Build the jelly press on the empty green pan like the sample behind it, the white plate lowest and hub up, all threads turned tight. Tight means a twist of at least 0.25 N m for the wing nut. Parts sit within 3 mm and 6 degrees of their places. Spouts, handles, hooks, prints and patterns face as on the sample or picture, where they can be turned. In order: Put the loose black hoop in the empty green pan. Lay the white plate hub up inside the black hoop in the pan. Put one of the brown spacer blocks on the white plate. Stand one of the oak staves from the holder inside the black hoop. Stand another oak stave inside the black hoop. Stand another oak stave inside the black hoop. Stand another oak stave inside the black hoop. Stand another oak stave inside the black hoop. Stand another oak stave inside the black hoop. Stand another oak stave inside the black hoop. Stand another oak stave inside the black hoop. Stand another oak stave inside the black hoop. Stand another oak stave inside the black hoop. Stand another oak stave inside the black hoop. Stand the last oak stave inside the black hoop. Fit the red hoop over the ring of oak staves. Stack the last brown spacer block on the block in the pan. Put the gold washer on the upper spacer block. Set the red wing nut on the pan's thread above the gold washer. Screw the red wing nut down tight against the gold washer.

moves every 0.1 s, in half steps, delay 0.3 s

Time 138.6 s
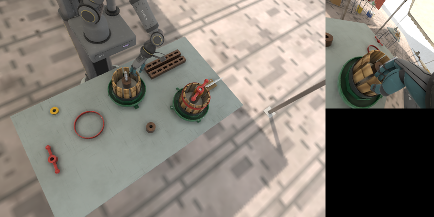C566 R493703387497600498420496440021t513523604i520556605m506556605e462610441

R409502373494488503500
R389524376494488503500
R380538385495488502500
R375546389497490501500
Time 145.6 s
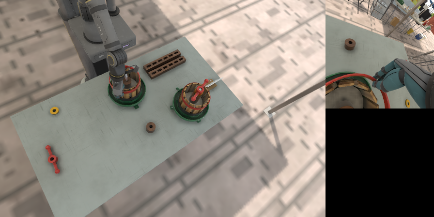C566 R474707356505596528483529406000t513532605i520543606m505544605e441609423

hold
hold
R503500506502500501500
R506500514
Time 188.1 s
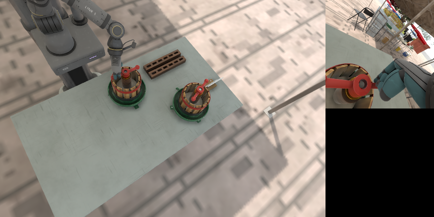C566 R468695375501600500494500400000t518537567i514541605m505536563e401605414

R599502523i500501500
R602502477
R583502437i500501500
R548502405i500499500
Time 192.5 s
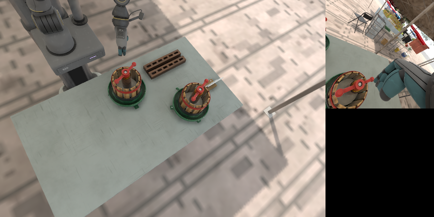C566 R477666384500600500494500400000t517537575i514545606m505536567e399604418

Rt499482498i502514496m500524502
Rt500492498i501507498m500510499
hold
Rm500503500
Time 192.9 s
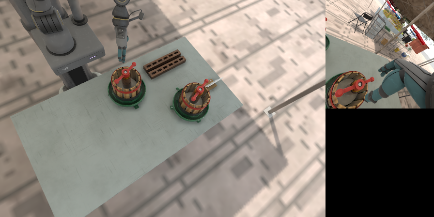C566 R477666384500600500494500400076t513495605i517584606m503584606e399604418

hold
hold
hold
hold
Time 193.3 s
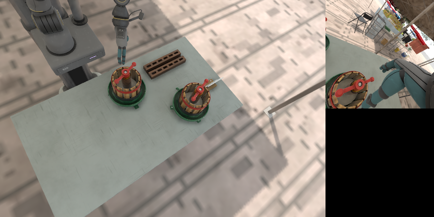C566 R477666384500600500494500400081t513489603i517589604m503589605e399604418

hold
hold
hold
hold
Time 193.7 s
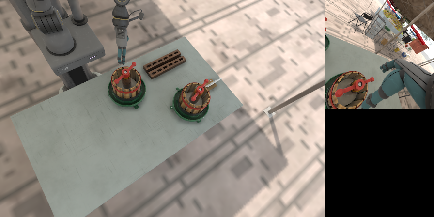C566 R477666384500600500494500400081t513489603i517589604m503589605e399604418

hold
hold
hold
hold
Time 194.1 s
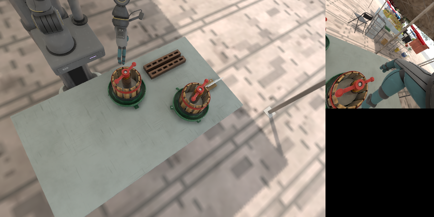C566 R477666384500600500494500400081t513489603i517589604m503589605e399604418

done
